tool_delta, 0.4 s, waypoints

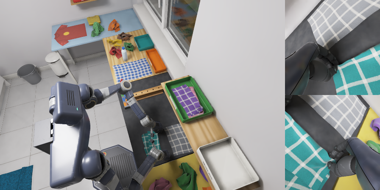R 69 1320 320, -24 97 -7, 90 25 36, 0, tips 16 43 122, 23 56 125, 7 54 124, -10 43 56, -22 42 51. L 49 1318 520, -13 99 -4, -97 -14 -21, 0, tips 17 -45 122, 24 -57 125, 6 -54 124, -10 -43 56, -22 -42 51. Base. Camera 1338, -5 82 57, 100 6 0

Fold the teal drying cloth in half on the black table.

R501503499496499500501t499501500i500498499m500499500r500498505l500499503 L500498500503500500500t500492497i498509497m500505497r499500500l501501500 B500500500
